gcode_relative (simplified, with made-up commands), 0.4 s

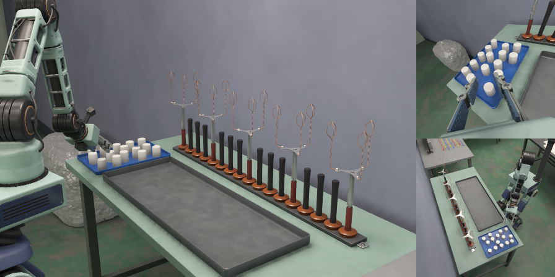R 484 299 93, 69 42 -59, 52 -85 0, 44. Base. Camera -505 -1156 696, 70 64 -32, 67 -74 -2

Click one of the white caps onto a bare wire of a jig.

G91 G1 X1.3 Y0.3 Z-6.2 A-0.4 B0.3 C0.0 S44.3
